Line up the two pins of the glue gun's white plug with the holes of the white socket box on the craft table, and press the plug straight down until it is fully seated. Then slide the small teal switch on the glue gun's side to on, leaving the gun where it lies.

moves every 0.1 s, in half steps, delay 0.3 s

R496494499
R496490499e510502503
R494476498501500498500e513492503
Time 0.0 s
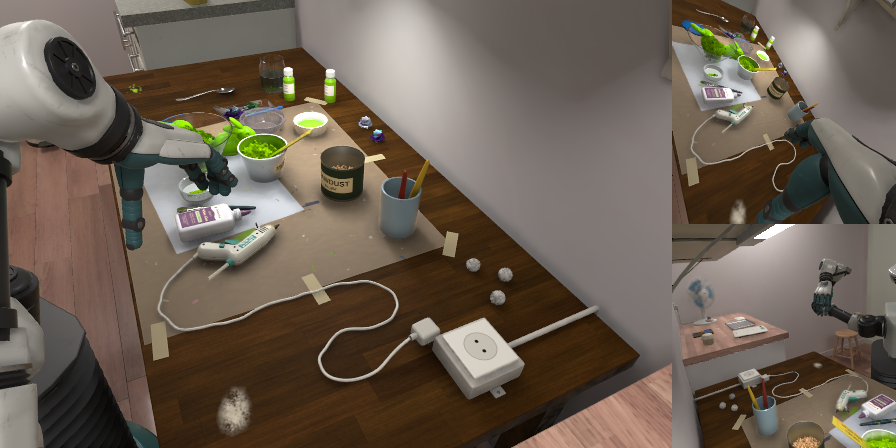C540 R454586357500600500546500589096t515488623i521606624m504606625r487607622l472604602e440592276

R492460497e522480502
R491448495e523464500
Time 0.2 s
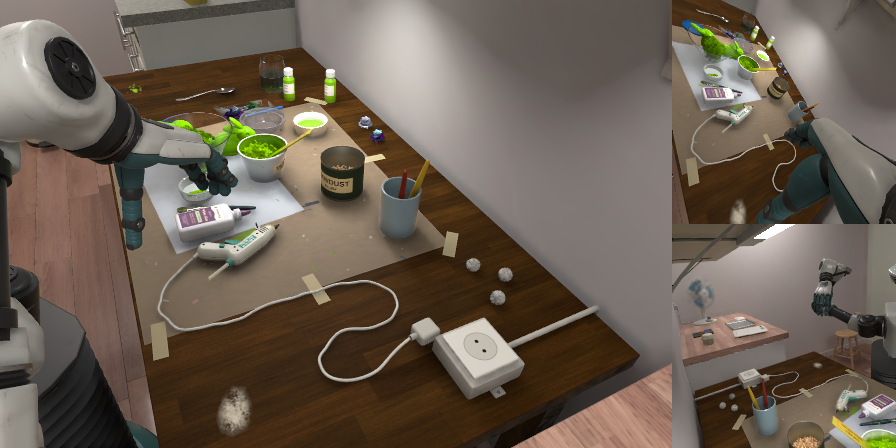C540 R454586357500600500546500589096t515488623i521606624m504606625r487607622l472604602e440592276

R494440498500500500500e502440491
R494438501e487430487
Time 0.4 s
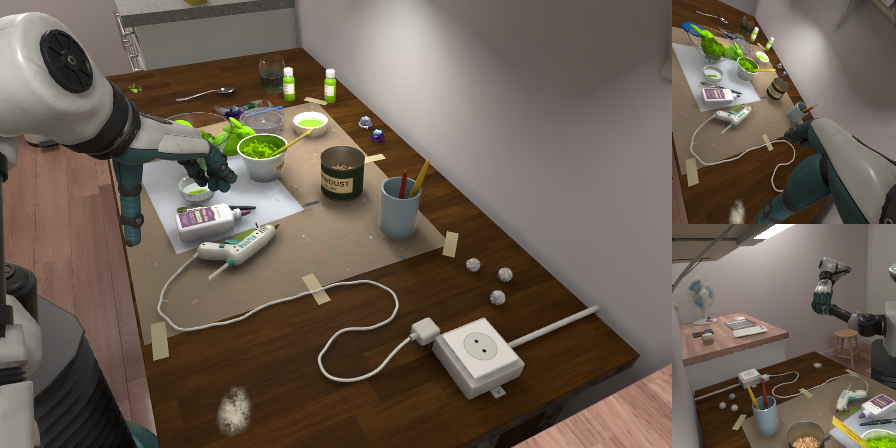C540 R454584357501600500546499589096t515488623i521606624m504606625r487607622l472604602e440591276

R495444504e503446492
R495450504e526464502
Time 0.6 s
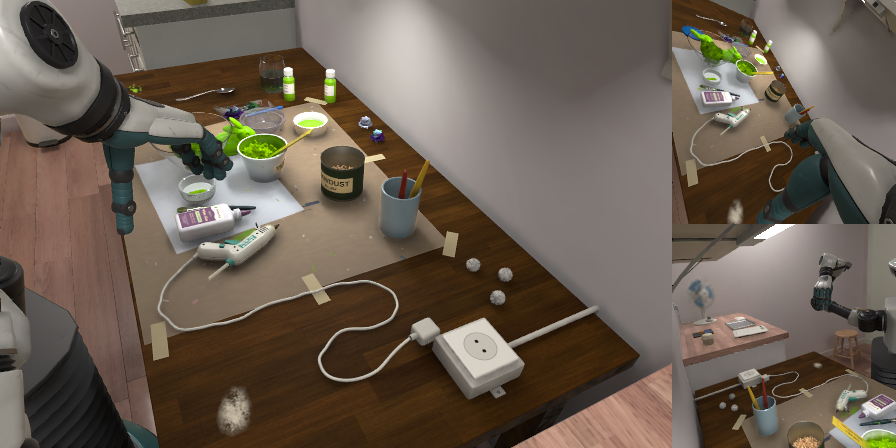C540 R453579356501600501546499589096t515488623i521606624m504606625r487607622l472604602e441587275

R498452503e528466504
R498450503e516456499
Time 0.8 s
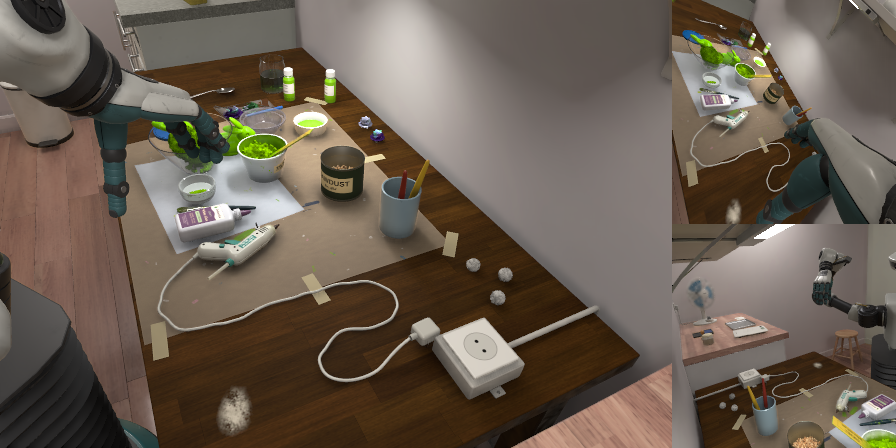C540 R453572355501600500546499589096t515488623i521606624m504606625r487607622l472604602e438578273

R496450505e511454499
R496452505e519460502
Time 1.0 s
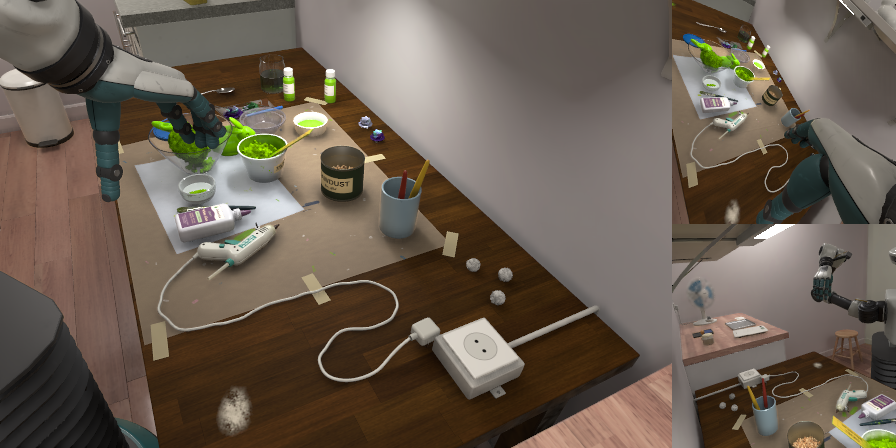C540 R453568356500600501546499589096t515488623i521606624m504606625r487607622l472604602e439573273

R496454505e525468507
R498458506e531472512
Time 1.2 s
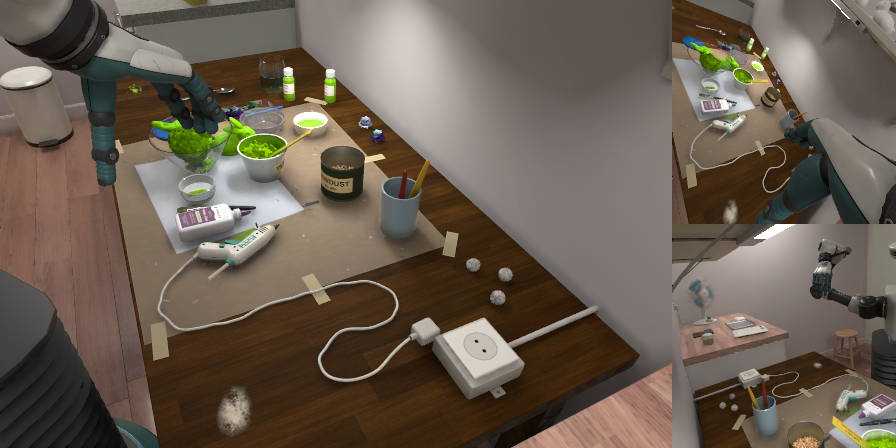C540 R453563356500600501546499589096t515488623i521606624m504606625r487607622l472604602e440568272

R499464507e561500535
R499478507499500502500e575524550
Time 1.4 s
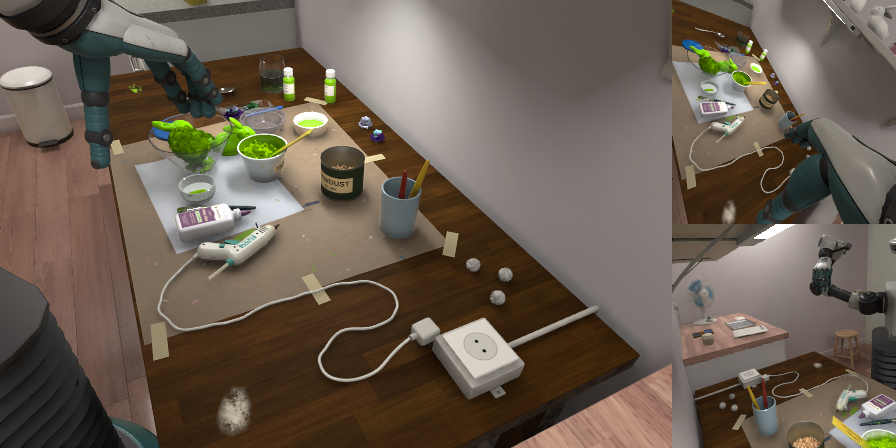C540 R453559356500600501546499589096t515488623i521606624m504606625r487607622l472604602e441563272

Re547520537
R498496506e511506511
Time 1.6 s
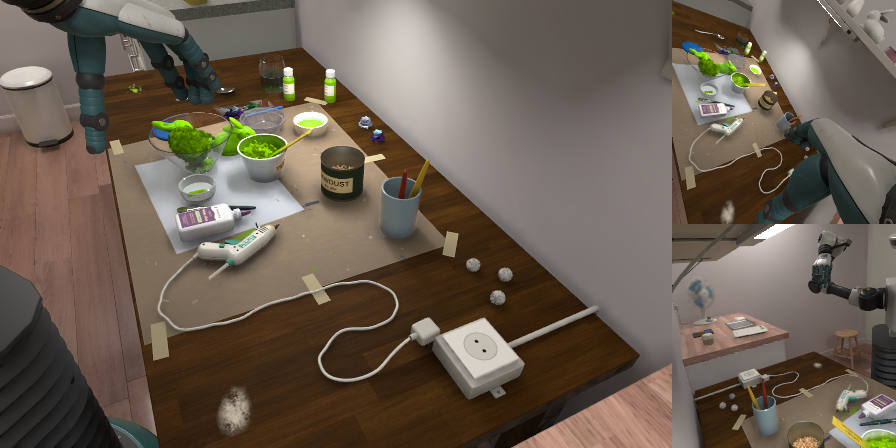C540 R453555356500600501547499589096t515488623i521606624m504606625r487607622l472604602e443559272

hold
hold
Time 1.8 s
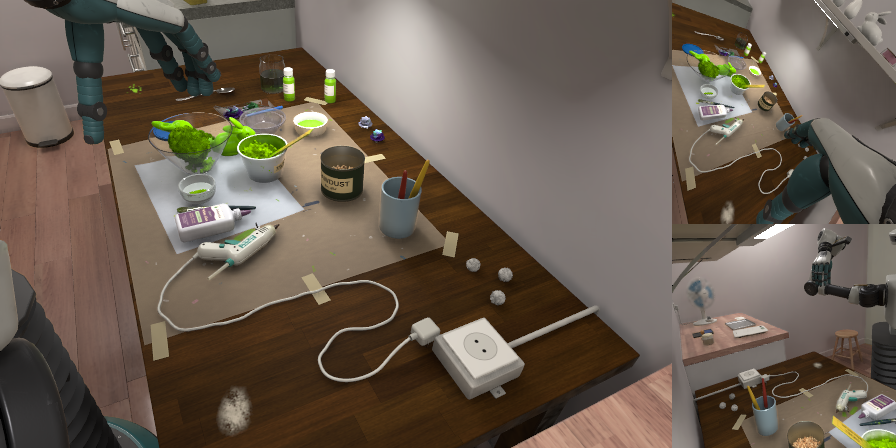C540 R453554356500600500546500589096t515488623i521606624m504606625r487607622l472604602e451561277

hold
R495488516504498498500t500504501i500496501m500495500r500495500l500497502
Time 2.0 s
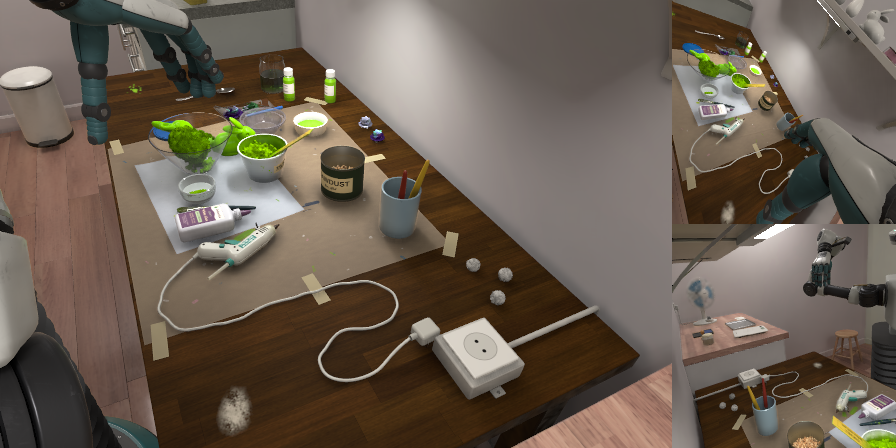C540 R454554357500600500546500589096t515488623i521606624m504606625r487607622l472604602e452562279

R497484530507498498500t500512501i500488501m500488500r500488500l500491505
R503492532504502498500t500510501i500488501m500488500r500488500
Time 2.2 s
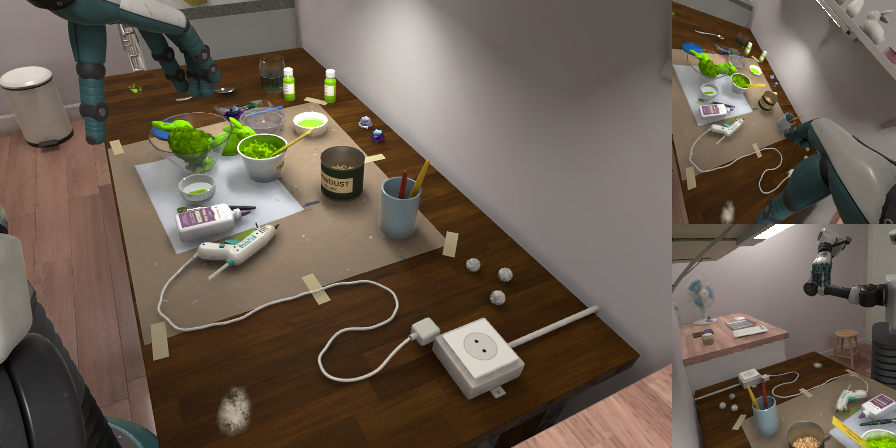C540 R453554357500600500546500589096t515488623i521606624m504606625r487607622l472604602e452562278

R515506529498506499500i500496500m500495500r500495500l500497502
R530520533494510498500i500501500r500497500l501497501
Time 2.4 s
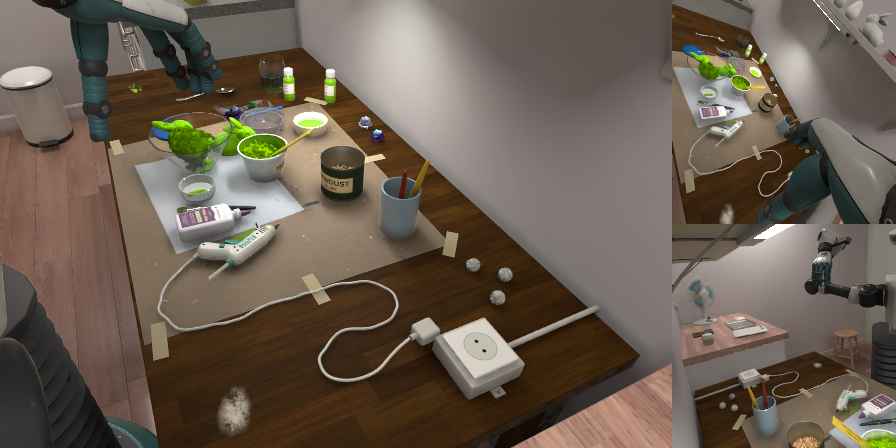C540 R454554359500600502546498589096t515490624i521603625m504603625r488604622l472603603e449559276

R541530539491512498500t500508501i500497500m500498500
R553544546488514496500t500502500i500497500
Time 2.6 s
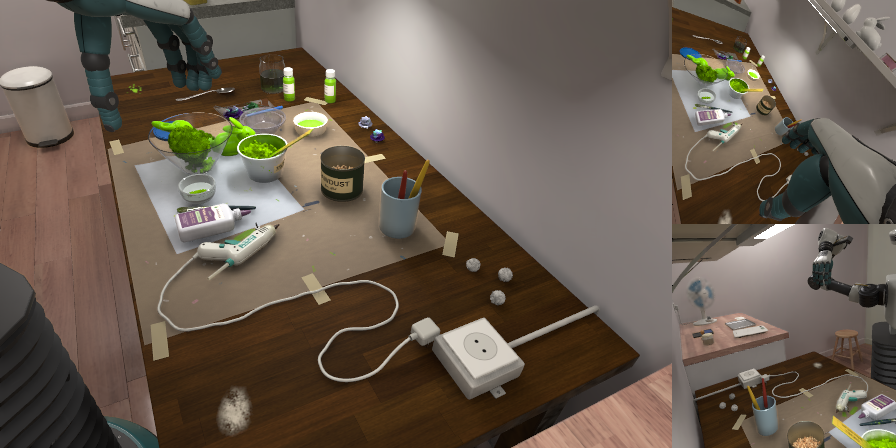C540 R454554361501600502547497588081t515498624i521594626m504595625r488595622l472596607e443553273

R566558551485518493500t500510501i500496501m500497500
R572566551483520492500t500498500i500501500m500499500l499503499
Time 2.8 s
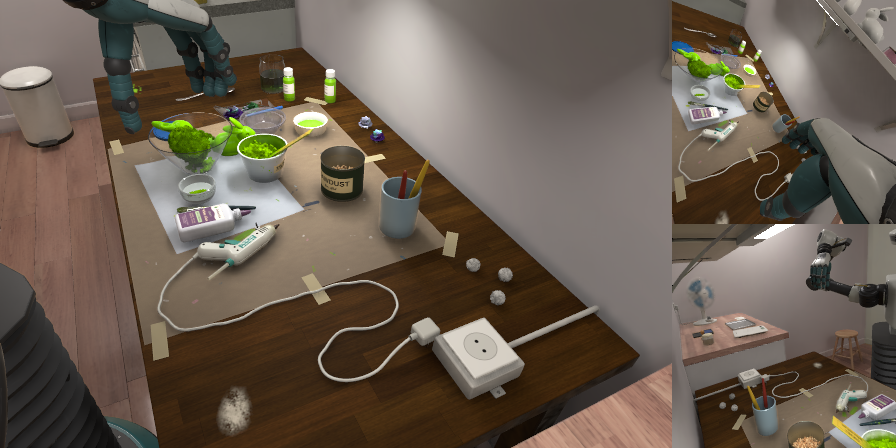C540 R458557364501600500550500587081t515499624i521595626m504595625r488594622l473594607e447554276

R576568546483520489500i500500499
R576570539485520491500i500501499
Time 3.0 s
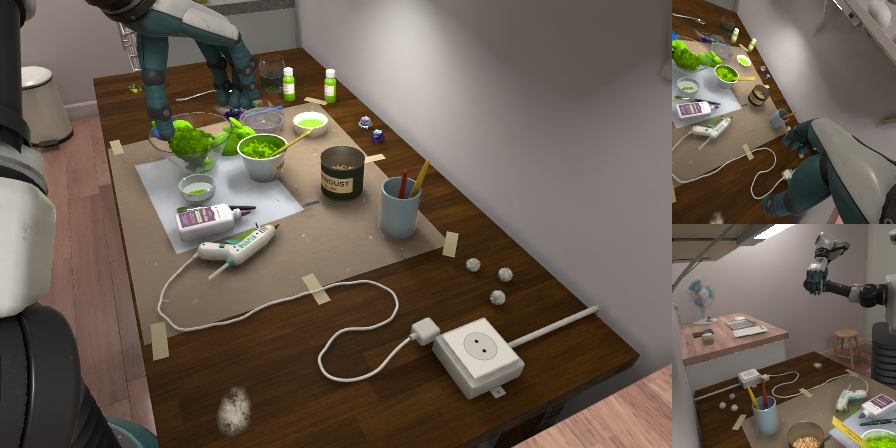C540 R465562369502600495554503584075t515503625i521592626m504593625r488593622l473591608e452555281

R575574533488520493500t500498499
R576578529491520493500
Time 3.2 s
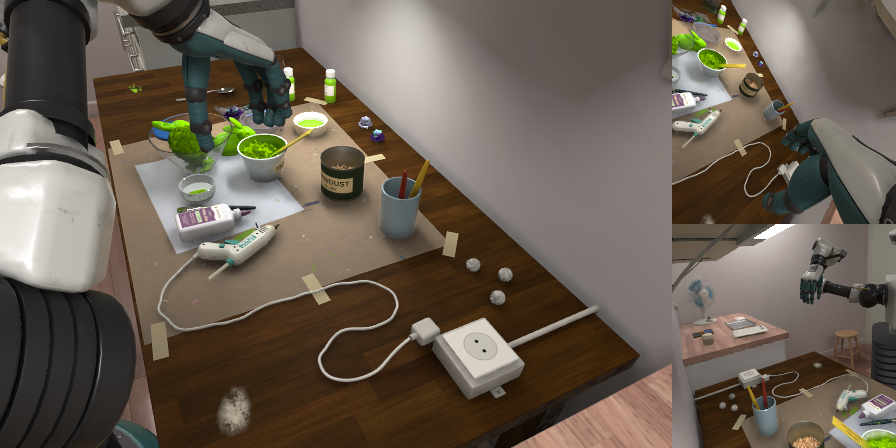C540 R473570374504599488561507579073t515504625i521592626m504593625r488593622l473592608e456556286

R577578524489518491500
R575580518489518491500
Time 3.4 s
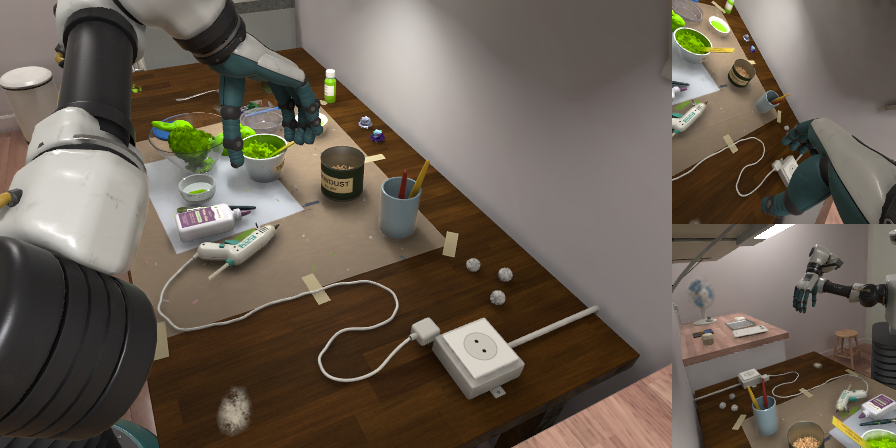C540 R481578377506598483566509574076t515502625i521592625m504593625r488593622l472594608e458556290

R571580512490516490500
R571584510493514489500
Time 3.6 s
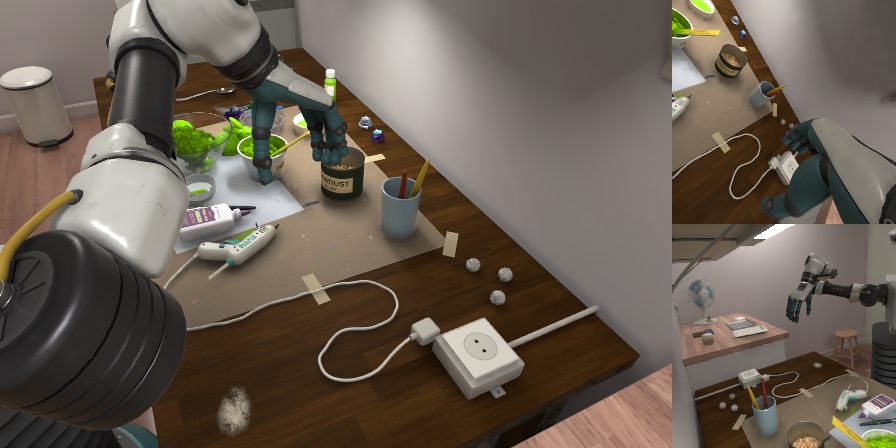C540 R489587380506598479571510569076t515501624i521592625m504593625r488593622l472594607e461558294

R572586505494512488500
R572588498494514488500
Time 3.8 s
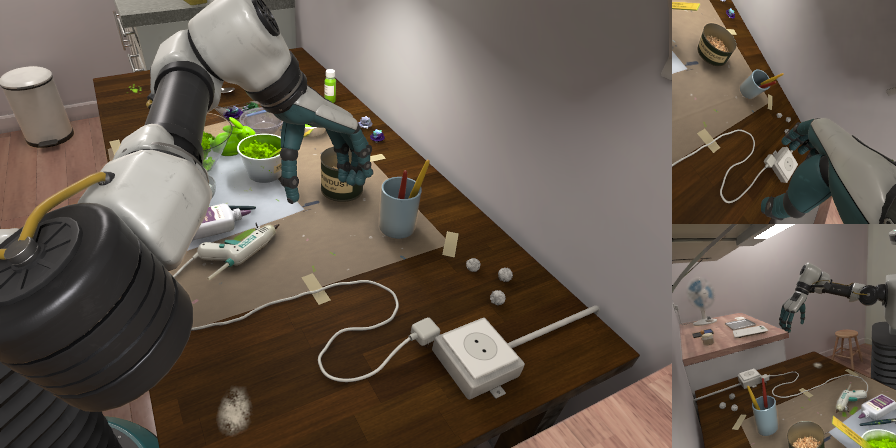C540 R497596381507596474576512564076t515501624i521592625m504593625r488593622l472594607e462556296

R570588491494514488500
R568586487494514488500
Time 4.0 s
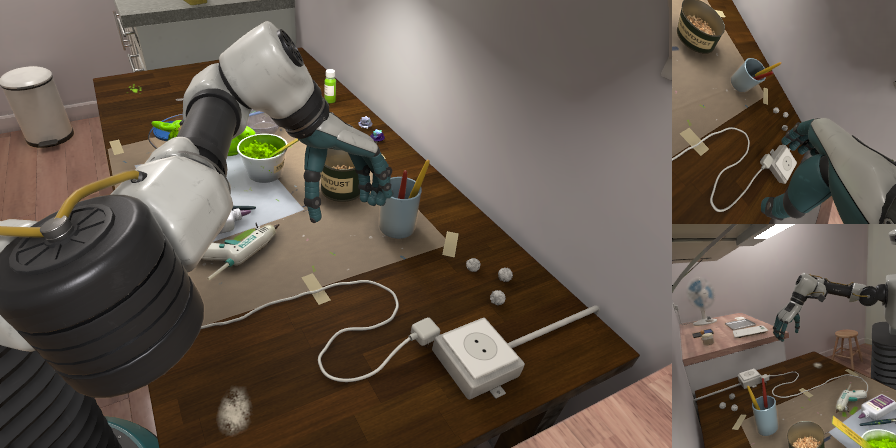C540 R505605382509595471579511560076t515501624i521592625m504593625r488593622l472594607e463556300

R566586483495512486500
R566582477497512488500
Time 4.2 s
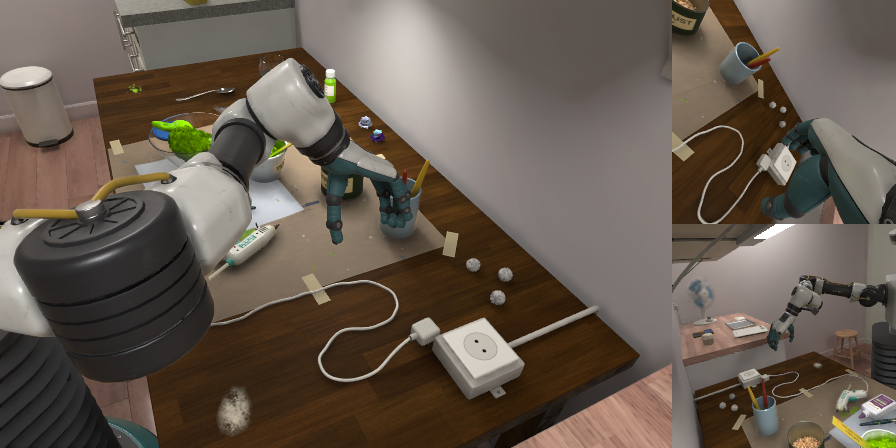C540 R512614381511594468583509556076t515501624i521592625m504593625r488593622l472594607e465557303

R564580473497512488500
R555570474499510489500
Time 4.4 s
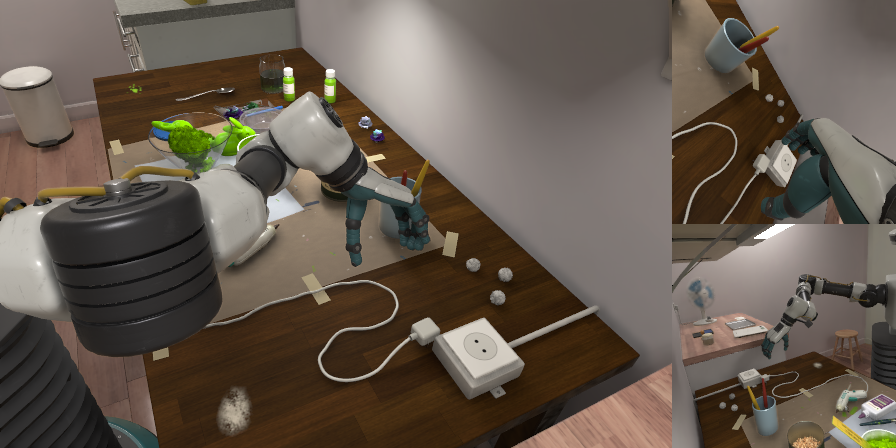C540 R520624380513593466586507551076t515501624i521592625m504593625r488593622l472594607e466557307

R543556477499506492500
R526536482499504494500
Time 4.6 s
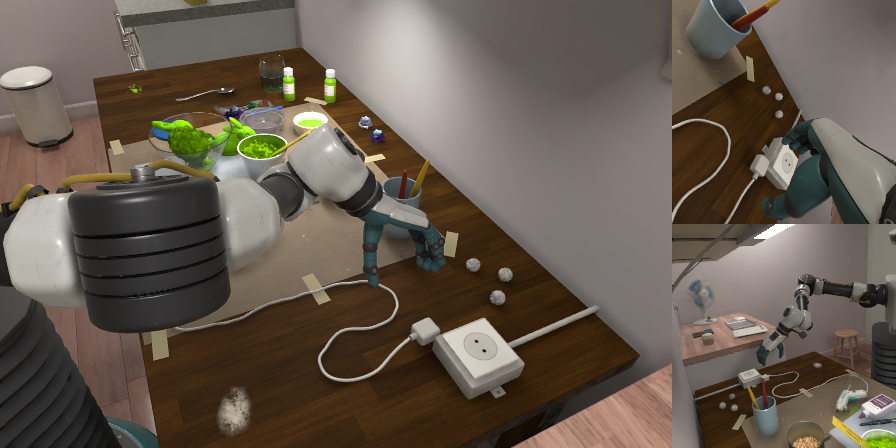C540 R527633377515592464588504547076t515501624i521592625m504593625r488593622l472594607e468557310

R514520488499502494500
R505506494
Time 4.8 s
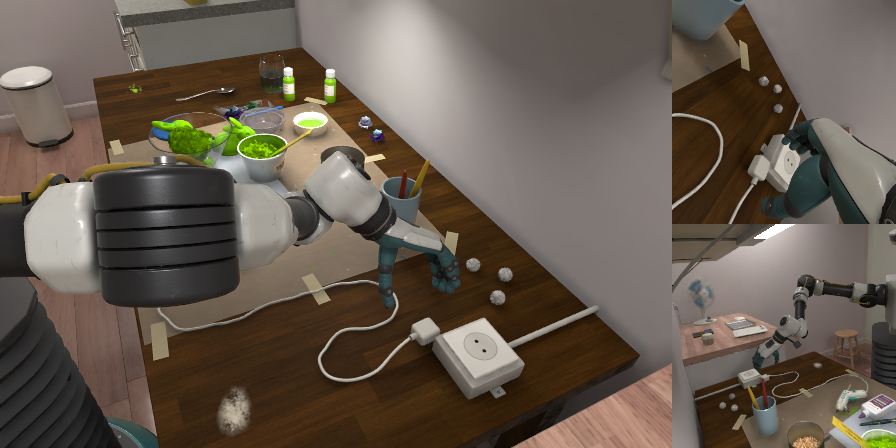C540 R532641374517591462590502544076t515501624i521592625m504593625r488593622l472594607e469558315

hold
R498496499
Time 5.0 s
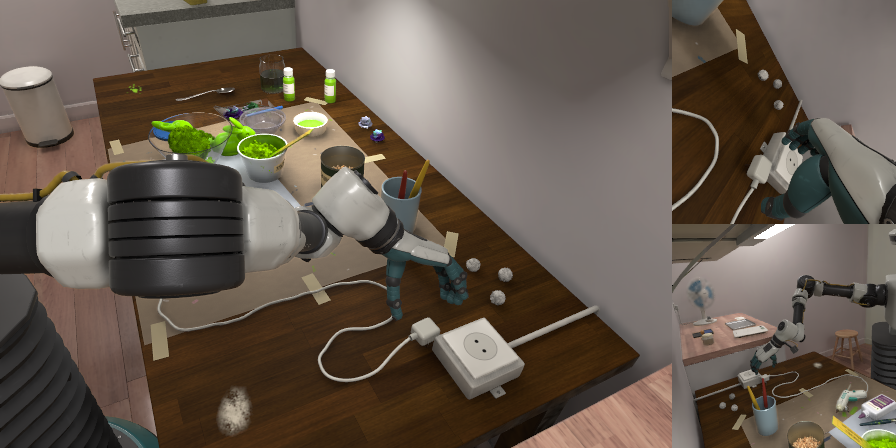C540 R535644373518591462590501543076t515501624i521592625m504593625r488593622l472594607e469559317

hold
hold
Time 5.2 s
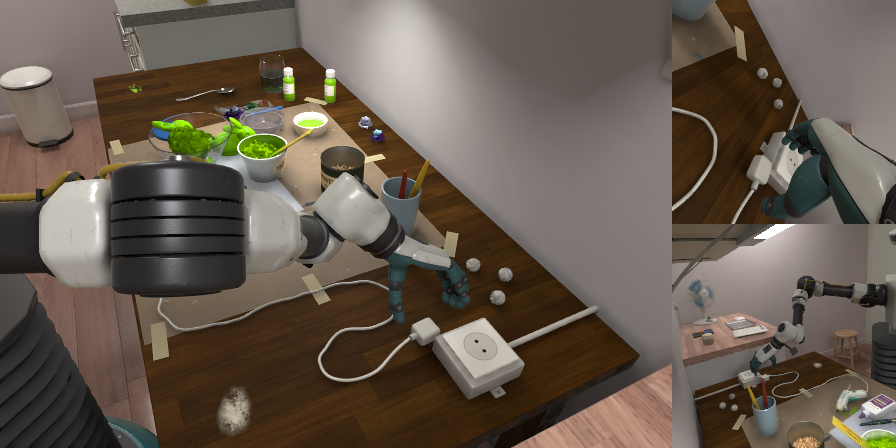C540 R536645372519590462590500543076t515501624i521592625m504593625r488593622l472594607e470559318

hold
R496494499
R494492498
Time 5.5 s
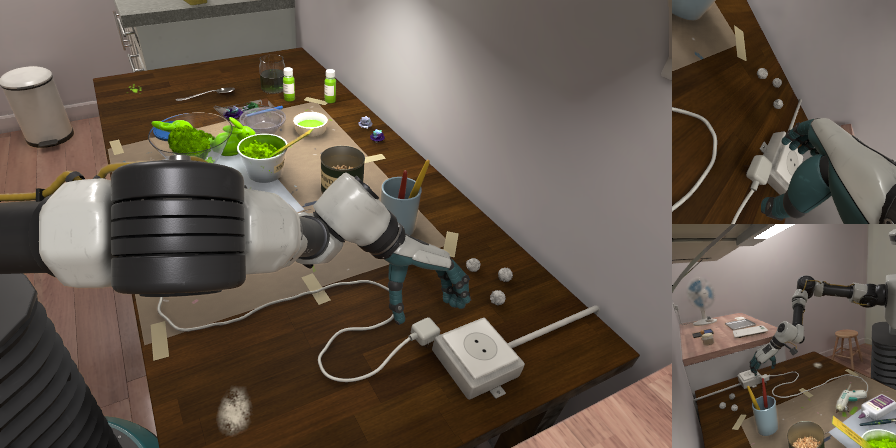C540 R536645372519590462590500543076t515501624i521592625m504593625r488593622l472594607e470559318

R494492498
hold
hold
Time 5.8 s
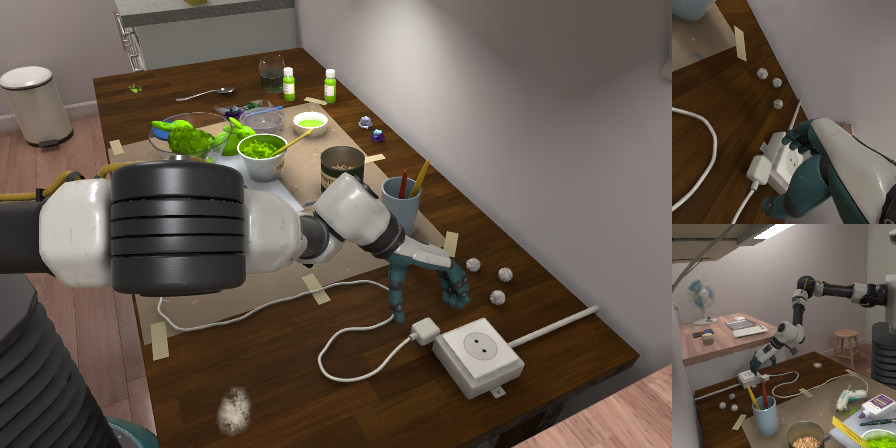C540 R536645373519590462590500543076t515501624i521592625m504593625r488593622l472594607e470559318

Rt500502500i500498500m500499500r500499500l500499500
R497500500t500506500i500494500m500495500r500495500l500495502
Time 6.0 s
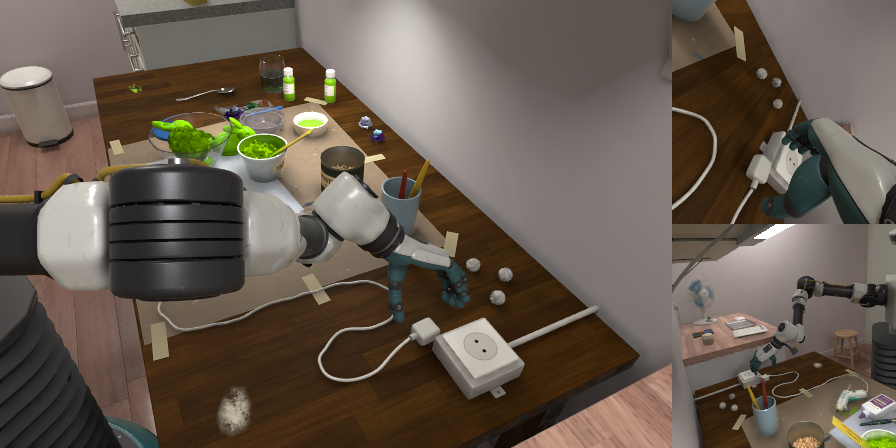C540 R536645372519590462590500543076t515501624i521592625m504593625r488593622l472594607e470559317

R497508500t500506500l500495502
R497520500t500506500i500494500m500495500r500495500l500495500
R498530499t500505500i500494500m500495500r500495500l500497500
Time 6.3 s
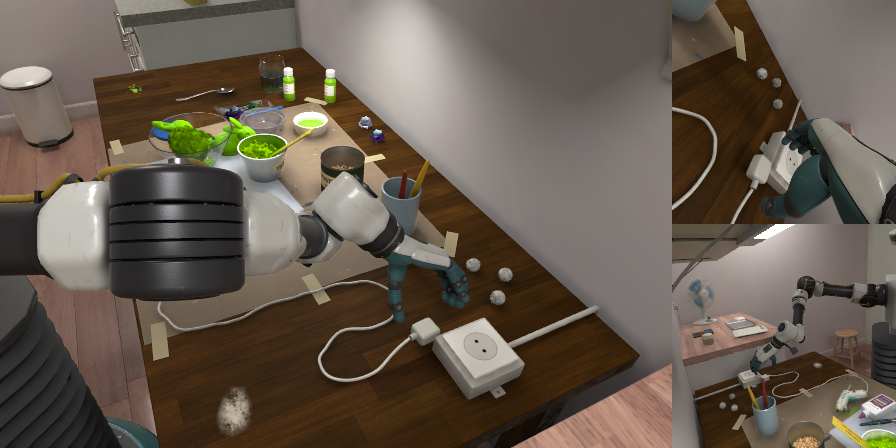C540 R536645372519590462590500543075t515502624i521591625m504592625r488593622l473592608e470559317

R498538499500498500500t500505500i500494500m500495500r500495500l500497499
R497536500t500505500i500495500m500495500r500495500l500496500
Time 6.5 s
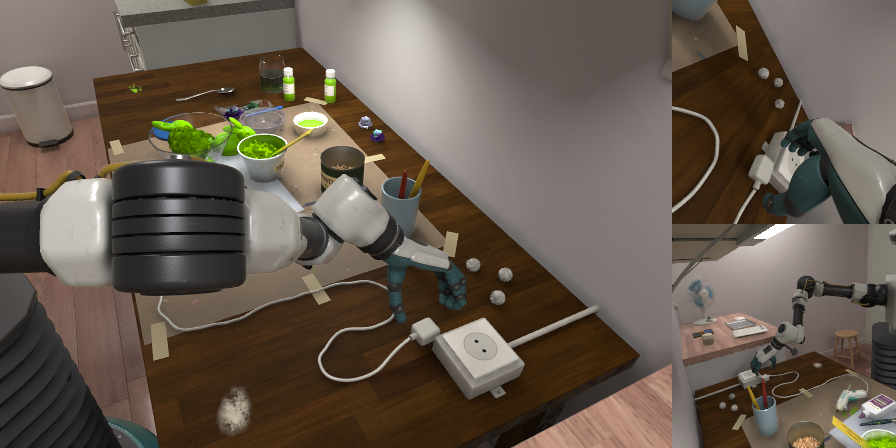C540 R536647373519590462590500543066t515506624i521587625m504588625r488589622l472589609e470559318

R497526500t500504500i500495500m500495500r500495500l500495500
R497514500t500504500i500495500m500495500r500495500l500495500
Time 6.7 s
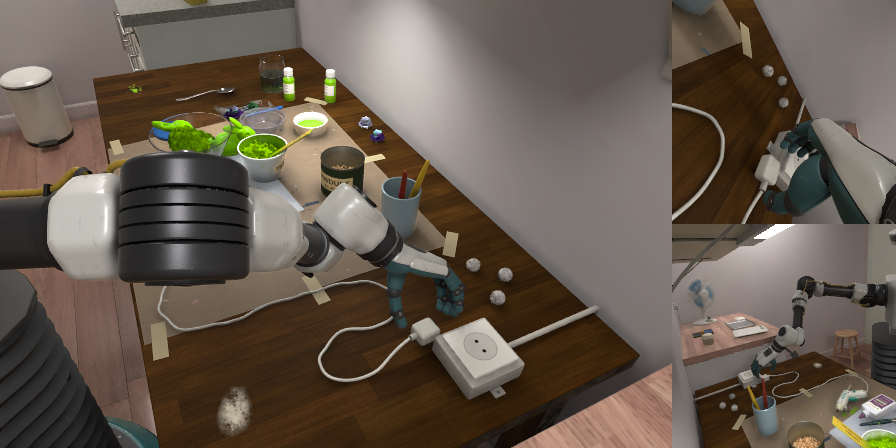C540 R536650373519590462590500543060t515509624i521583625m504585625r488586622l473586609e470559320

Rt500504500i500495500m500495500r500495500l500495500
R497498498t500504500i500495500m500495500r500495500l500495500
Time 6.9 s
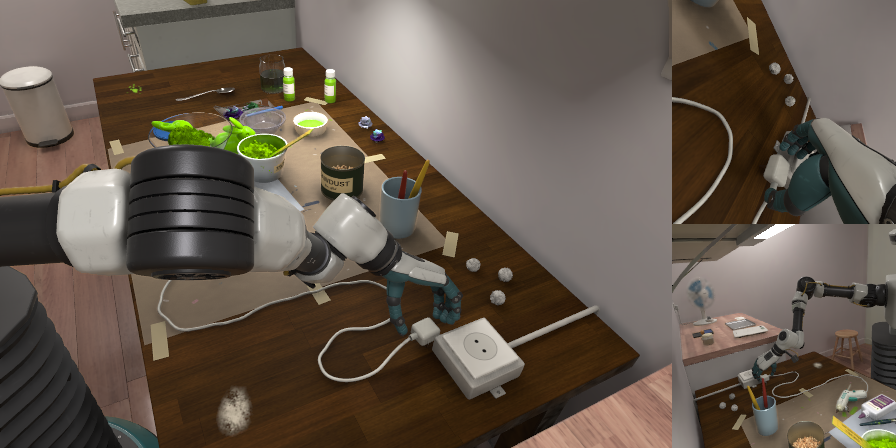C540 R536655373519590462590500544054t515512624i521580625m504582625r488583622l473583609e471560323

Rt500504500i500495500m500495500r500495500l500495500
Rt500504500i500496500m500495500r500495500l500495500
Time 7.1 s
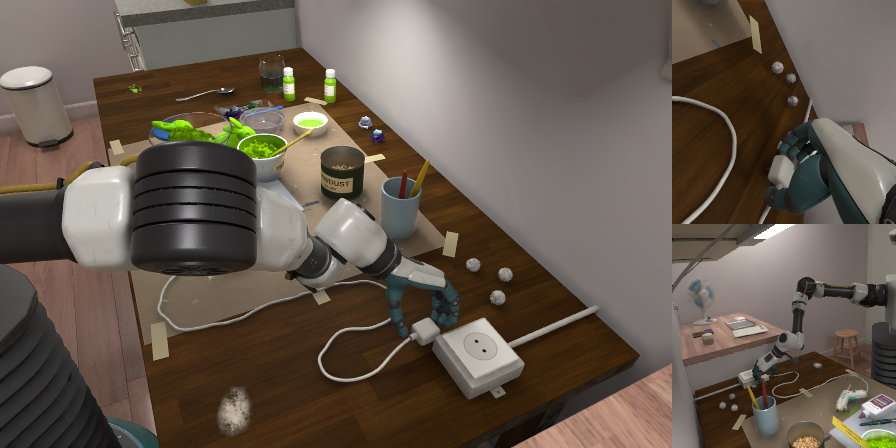C540 R536656373519590462590500544049t515514624i521577625m504579625r488580622l473580609e471561325

Rt500504500i500496500m500495500r500495500l500495500
Rt500504500i500496500m500495500r500495500l500495500
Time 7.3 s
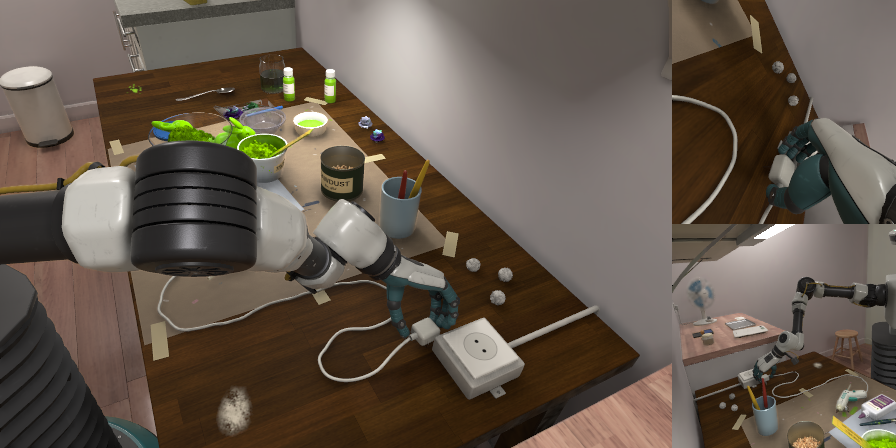C540 R536656373519590462590500544043t515517624i521574625m504576625r488577622l473576609e471561325

Rt500499500i500496500m500495500r500495500l500495500
Rt500506499i500498499m500498499r500494500
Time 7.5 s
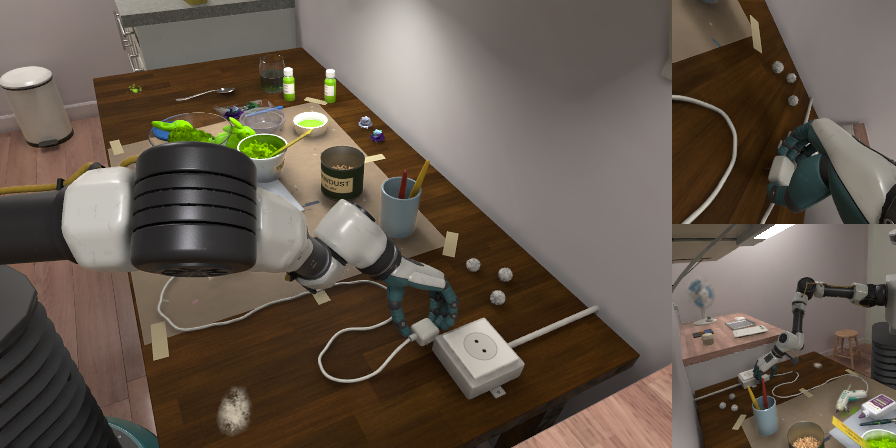C540 R536656373519591462590500544038t515519624i521571625m504573625r488573622l473573609e471561325

Rt501520496i500493498m500496498r500496500
Rt503533490i500487496m500494497r500496499
